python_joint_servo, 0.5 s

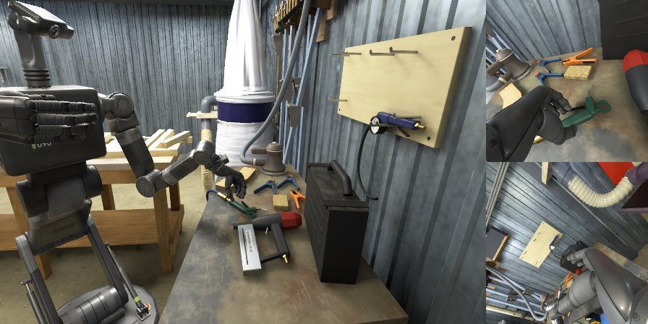R joints 57 39 -24 107 -81 56 -106, 466 -70 460, -26 97 -3, 96 25 -14, 96, tips 15 -12 123, 21 106 124, 4 106 125, -13 107 122, -28 104 102. L joints 14 9 20 112 -20 -95 56, 428 454 54, 23 -5 -97, -19 -98 1, 30, tips 15 -24 124, 21 -69 126, 4 -69 125, -12 -70 122, -28 -72 109. Torso joints 310. Camera 1043 -242 522, -61 72 -33, 76 64 0
right.servo_j([0.990, 0.676, -0.414, 1.867, -1.406, 0.973, -1.843])
right.gripper.move(0.096)
right.move_thumb(0.015, -0.012, 0.123)
right.move_index(0.021, 0.106, 0.124)
right.move_middle(0.004, 0.106, 0.125)
right.move_ring(-0.013, 0.107, 0.122)
right.move_little(-0.028, 0.104, 0.102)
left.servo_j([0.245, 0.154, 0.350, 1.948, -0.357, -1.657, 0.974])
left.gripper.move(0.030)
left.move_thumb(0.015, -0.024, 0.124)
left.move_index(0.021, -0.069, 0.126)
left.move_middle(0.004, -0.069, 0.125)
left.move_ring(-0.012, -0.070, 0.122)
left.move_little(-0.028, -0.072, 0.109)
torso.move(0.310)

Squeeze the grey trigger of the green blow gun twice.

right.servo_j([0.992, 0.676, -0.414, 1.867, -1.406, 0.974, -1.842])
left.servo_j([0.199, 0.182, 0.329, 1.931, -0.318, -1.614, 1.028])
left.move_thumb(0.015, -0.023, 0.125)
left.move_little(-0.028, -0.071, 0.109)
